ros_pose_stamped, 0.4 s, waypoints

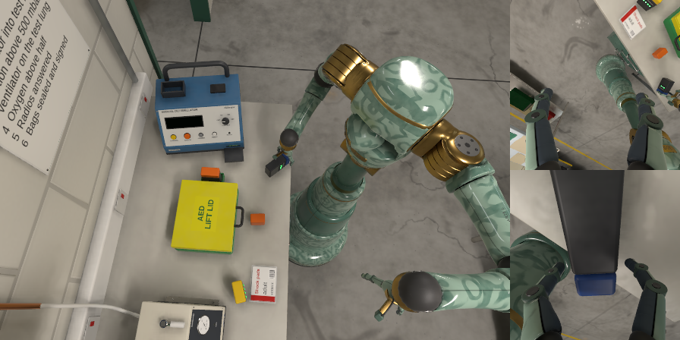R 112 -229 49, 0 0 -100, -4 -100 0, 64, tips 0 -38 97, 0 37 97. L 349 273 494, 0 0 -100, 0 -100 0, 83, tips 0 50 96, 0 -49 97. Camera 575 101 1245, -26 -29 -92, -75 66 1
right_pose: {position: {x: 0.1122, y: -0.2292, z: 0.0487}, orientation: {x: 1.000, y: -0.019, z: 0.000, w: 0.001}}
right_gripper: {position: 0.0636}
right_thumb: {thumb_x: 0.0000, thumb_y: -0.0379, thumb_z: 0.0968}
right_index: {index_x: 0.0000, index_y: 0.0366, index_z: 0.0971}
left_pose: {position: {x: 0.3491, y: 0.2731, z: 0.4938}, orientation: {x: -1.000, y: 0.000, z: 0.001, w: 0.000}}
left_gripper: {position: 0.0832}
left_thumb: {thumb_x: 0.0000, thumb_y: 0.0497, thumb_z: 0.0964}
left_index: {index_x: 0.0000, index_y: -0.0493, index_z: 0.0967}

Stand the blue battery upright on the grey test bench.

right_pose: {position: {x: 0.1122, y: -0.2293, z: 0.0407}, orientation: {x: 1.000, y: -0.019, z: 0.000, w: 0.001}}
right_gripper: {position: 0.0576}
right_thumb: {thumb_x: 0.0000, thumb_y: -0.0329, thumb_z: 0.0968}
right_index: {index_x: 0.0000, index_y: 0.0326, index_z: 0.0971}
left_pose: {position: {x: 0.3491, y: 0.2724, z: 0.4944}, orientation: {x: -1.000, y: 0.000, z: 0.000, w: 0.001}}
